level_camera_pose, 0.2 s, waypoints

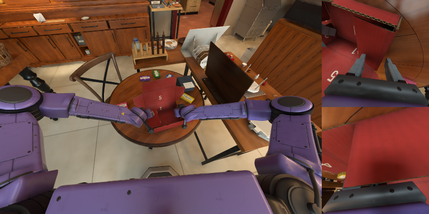R 115 631 416, -17 78 61, -96 0 -27, 7. L -82 585 346, 13 83 54, -91 32 -28, 56. Base. Head -4 55. Camera 660, 0 82 57, 100 0 0
R529658354483578561404500473007 L480646336513583554409532472056 B500500500 E500500

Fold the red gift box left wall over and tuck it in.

R529659354483578561404500473000 L481650337503584555407522472056
